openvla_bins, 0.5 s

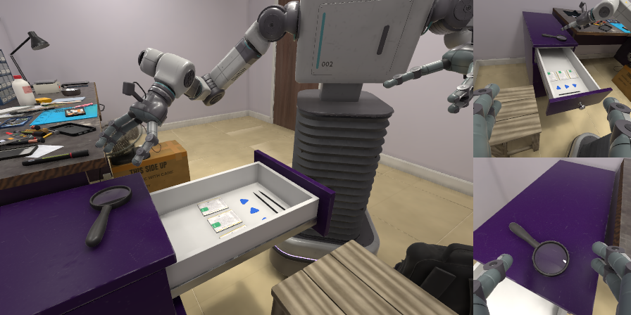R -254 -14 498, -45 84 -30, -84 -28 47, 101, tips 0 -60 145, 12 58 146, -12 58 146. L 373 -136 461, -83 54 11, -21 -50 84, 126, tips 0 75 145, 12 -74 147, -12 -74 147. Camera 423, -3 -91 -42

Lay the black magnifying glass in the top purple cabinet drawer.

114 178 121 128 131 129 205 128 128 128 128 128 128 128 128 128 128 128 128 128 128 128 255 128 128 128 128 128 128 128 128 128
